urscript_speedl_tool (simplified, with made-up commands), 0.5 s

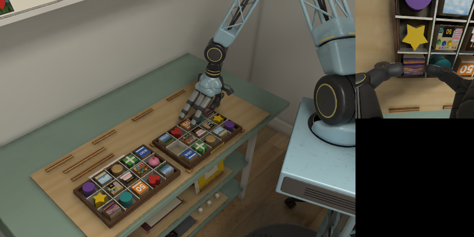R 138 943 1209, -6 100 -6, -69 -9 -72, 41, tips 0 -33 158, 30 124 157, 0 31 161, -30 124 158. Base. Camera 987, 1 63 78, 100 -2 0

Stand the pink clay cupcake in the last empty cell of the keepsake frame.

speedl(in_tool([-0.071, -0.065, -0.072, 0.00, 0.00, 0.00]), a=5)
rq_move(213)
set_thumb([0.000, 0.018, 0.000])
set_index([0.000, 0.000, 0.000])
set_middle([0.000, -0.018, 0.000])
set_ring([0.000, 0.000, 0.000])
set_base([0.000, 0.000, 0.000])
